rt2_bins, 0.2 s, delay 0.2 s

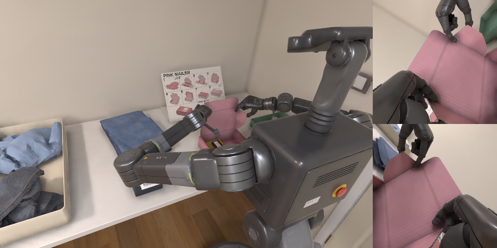R 508 -186 183, 55 15 -82, 47 76 45, 27, tips 15 16 124, 16 72 125, 6 44 73, -10 41 65, -22 39 59. L 509 38 182, 55 -15 -82, -46 77 -45, 20, tips 15 -23 124, 15 -73 126, 6 -43 74, -10 -40 66, -21 -39 59. Base. Camera -288 495 791, 75 -35 -57, -39 -92 5

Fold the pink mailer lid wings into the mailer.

0 125 132 128 125 124 145 227 128 129 128 127 127 128 128 128 128 128 128 128 128 128 128 125 125 127 130 122 111 205 127 129 128 128 128 128 128 128 128 128 128 128 128 128 128 128 128 128
